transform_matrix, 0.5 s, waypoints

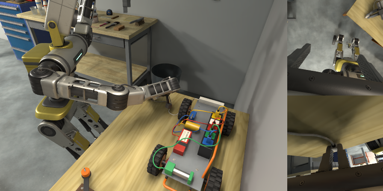R 461 22 23, -51 48 -72, -69 -72 1, 12. L 322 244 439, 0 0 -100, 0 -100 0, 110. Base. Camera 488 -811 669, -6 79 -61, 100 7 0
right matrix: 0.519 -0.689 -0.505 0.461 -0.499 -0.724 0.475 0.022 -0.694 0.006 -0.720 0.023; gripper: 0.012
left matrix: 1.000 0.000 -0.001 0.322 0.000 -1.000 0.000 0.244 -0.001 0.000 -1.000 0.439; gripper: 0.110
base: 0.000 0.000 0.000

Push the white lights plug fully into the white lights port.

right matrix: 0.778 -0.602 -0.181 0.517 -0.585 -0.799 0.142 -0.026 -0.230 -0.004 -0.973 0.179; gripper: 0.000
left matrix: 1.000 0.000 0.000 0.322 0.000 -1.000 0.000 0.244 0.000 0.000 -1.000 0.440
